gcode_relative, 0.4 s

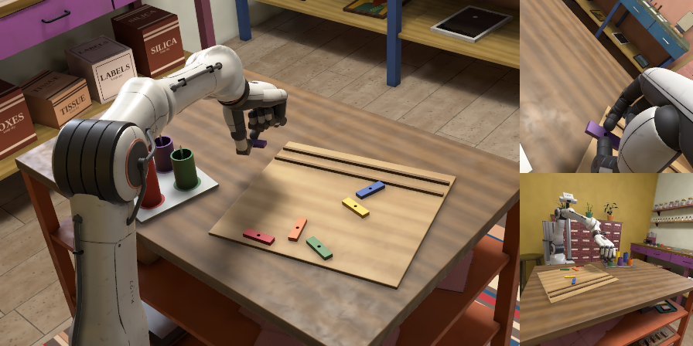R 688 209 80, 7 -1 -100, 98 19 7, 3, tips 24 48 154, 26 81 157, 9 64 89, -14 60 80, -31 60 72. Base. Camera -312 -599 902, 64 51 -57, 57 -82 -10

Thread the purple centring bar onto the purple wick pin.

G91 G1 X-18.3 Y50.2 Z18.9 A0.2 B-0.2 C15.2 S0.4
